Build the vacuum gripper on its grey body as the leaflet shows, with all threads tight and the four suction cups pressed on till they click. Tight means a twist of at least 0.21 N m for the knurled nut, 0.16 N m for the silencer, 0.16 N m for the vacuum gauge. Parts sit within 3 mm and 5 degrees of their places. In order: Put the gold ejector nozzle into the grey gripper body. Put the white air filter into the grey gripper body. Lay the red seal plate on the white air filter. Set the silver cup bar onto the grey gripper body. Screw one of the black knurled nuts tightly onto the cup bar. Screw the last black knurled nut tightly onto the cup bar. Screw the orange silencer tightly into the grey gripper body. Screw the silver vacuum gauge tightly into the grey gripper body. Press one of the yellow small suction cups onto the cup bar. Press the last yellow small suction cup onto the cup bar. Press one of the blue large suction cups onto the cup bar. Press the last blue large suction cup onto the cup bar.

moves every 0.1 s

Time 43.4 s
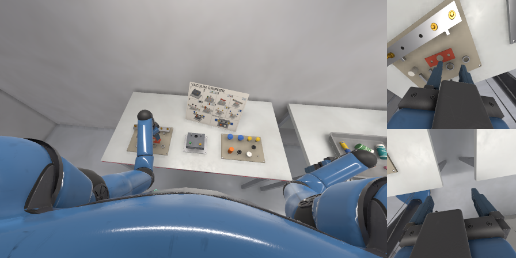C560 R670692289500600500599500490094e597641257 L430704352501600499571499429042e442652273 E506559

L451505510500506501500
L451505510501506501500
L451505510501506501500
L453505510500505501500
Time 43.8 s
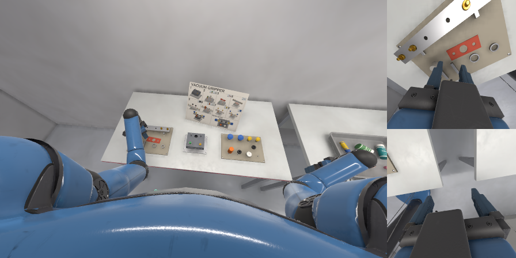C560 R670692289500600500599500490094e597641257 L409707357500600500564500423042e435649280 E506559

L459504508500504500500
L468503507500504500500
L479502505500503501500
L488501502
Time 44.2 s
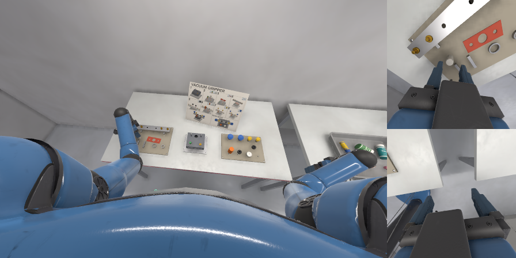C560 R670692289500600500599500490094e597641257 L397708359500600499560499420042e429646286 E506559

L495500501
L498500500
L499500500
hold
hold
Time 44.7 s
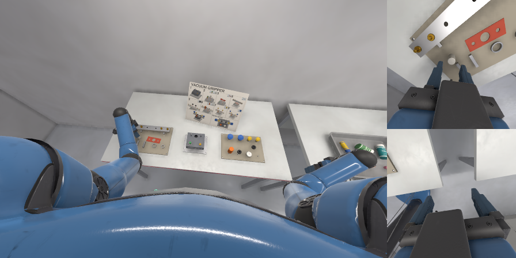C560 R670692289500600500599500490094e597641257 L395709360500600500560500420042e428645287 E506559

L500506500
L500512500
L501516500
L500518501
